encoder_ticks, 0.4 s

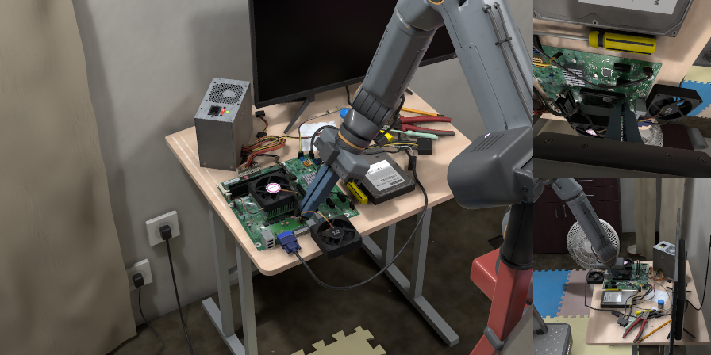R joints 0 37 120 64 38 -143, 596 148 23, 4 57 -82, -100 6 -1, 4. Torso joints 456. Camera -564 814 1312, 67 -33 -67, -48 -88 -4
2045,2474,3412,2772,2485,419,4,456

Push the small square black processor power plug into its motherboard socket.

2039,2490,3405,2772,2470,421,0,455
